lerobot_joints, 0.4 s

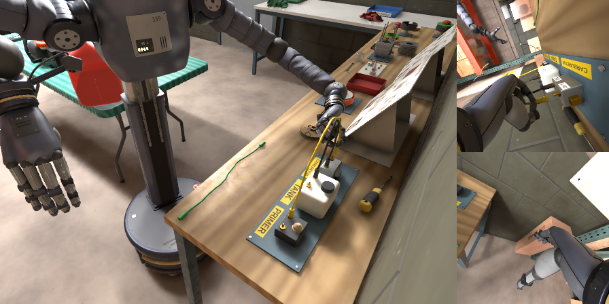R joints -26 121 19 115 82 -42 51, 523 -342 271, 0 0 -100, 100 0 0, 96, tips 15 -12 123, 21 106 124, 4 106 125, -13 107 122, -28 104 102. L joints 24 54 -29 74 140 -48 -163, 624 345 114, 91 -22 -35, 19 97 -12, 0, tips 18 -37 106, 19 -52 108, 7 -45 62, -10 -43 56, -22 -42 51. Torso joints 766. Base. Camera 977 -294 626, -64 43 -63, 56 83 0
{"right_j1.pos": -26.2, "right_j2.pos": 120.9, "right_j3.pos": 19.4, "right_j4.pos": 115.4, "right_j5.pos": 81.7, "right_j6.pos": -41.9, "right_j7.pos": 51.2, "right_grip.pos": 100, "right_thumb_x.pos": 14.9, "right_thumb_y.pos": -12.0, "right_thumb_z.pos": 123.1, "right_index_x.pos": 21.1, "right_index_y.pos": 105.6, "right_index_z.pos": 124.2, "right_middle_x.pos": 3.9, "right_middle_y.pos": 106.3, "right_middle_z.pos": 125.3, "right_ring_x.pos": -12.5, "right_ring_y.pos": 106.7, "right_ring_z.pos": 121.6, "right_little_x.pos": -28.1, "right_little_y.pos": 104.3, "right_little_z.pos": 102.2, "left_j1.pos": 23.8, "left_j2.pos": 54.3, "left_j3.pos": -28.9, "left_j4.pos": 74.0, "left_j5.pos": 140.5, "left_j6.pos": -47.8, "left_j7.pos": -162.7, "left_grip.pos": 0, "left_thumb_x.pos": 17.7, "left_thumb_y.pos": -36.7, "left_thumb_z.pos": 106.3, "left_index_x.pos": 19.1, "left_index_y.pos": -51.6, "left_index_z.pos": 108.2, "left_middle_x.pos": 6.9, "left_middle_y.pos": -45.2, "left_middle_z.pos": 62.4, "left_ring_x.pos": -10.1, "left_ring_y.pos": -42.7, "left_ring_z.pos": 56.4, "left_little_x.pos": -22.1, "left_little_y.pos": -41.9, "left_little_z.pos": 51.4, "t1.pos": 766.4, "forward.pos": 0.0, "left.pos": 0.0, "turn_left.pos": 0.0}

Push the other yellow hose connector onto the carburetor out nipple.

{"right_j1.pos": -26.2, "right_j2.pos": 120.9, "right_j3.pos": 19.4, "right_j4.pos": 115.4, "right_j5.pos": 81.8, "right_j6.pos": -41.9, "right_j7.pos": 51.2, "right_grip.pos": 100, "right_thumb_x.pos": 14.9, "right_thumb_y.pos": -12.0, "right_thumb_z.pos": 123.1, "right_index_x.pos": 21.1, "right_index_y.pos": 105.6, "right_index_z.pos": 124.2, "right_middle_x.pos": 3.9, "right_middle_y.pos": 106.3, "right_middle_z.pos": 125.3, "right_ring_x.pos": -12.6, "right_ring_y.pos": 106.7, "right_ring_z.pos": 121.6, "right_little_x.pos": -28.2, "right_little_y.pos": 104.3, "right_little_z.pos": 102.2, "left_j1.pos": 23.8, "left_j2.pos": 54.3, "left_j3.pos": -28.8, "left_j4.pos": 74.0, "left_j5.pos": 140.5, "left_j6.pos": -47.8, "left_j7.pos": -162.7, "left_grip.pos": 0, "left_thumb_x.pos": 17.8, "left_thumb_y.pos": -42.2, "left_thumb_z.pos": 103.6, "left_index_x.pos": 20.0, "left_index_y.pos": -46.0, "left_index_z.pos": 104.3, "left_middle_x.pos": 6.8, "left_middle_y.pos": -45.3, "left_middle_z.pos": 63.2, "left_ring_x.pos": -9.8, "left_ring_y.pos": -42.3, "left_ring_z.pos": 56.8, "left_little_x.pos": -21.6, "left_little_y.pos": -41.8, "left_little_z.pos": 52.2, "t1.pos": 766.4, "forward.pos": 0.0, "left.pos": 0.0, "turn_left.pos": 0.0}
